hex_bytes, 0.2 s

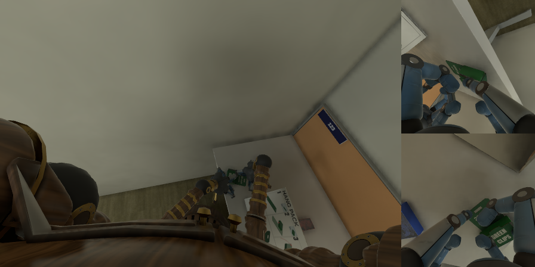R 326 1052 295, 0 100 0, -98 0 21, 14, tips 0 0 179, 34 0 132, 0 34 132, -34 0 132. L 195 1050 269, 65 70 29, -64 71 -29, 10, tips 0 -4 176, 34 0 132, 0 -34 132, -34 0 132. Base. Camera 1089, 0 85 52, 100 0 0

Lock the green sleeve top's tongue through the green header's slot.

7F881089A800800800EC8800800800800800800800800800800800800806819801800800800D7D80080F80C800800800800800800800800800800800800
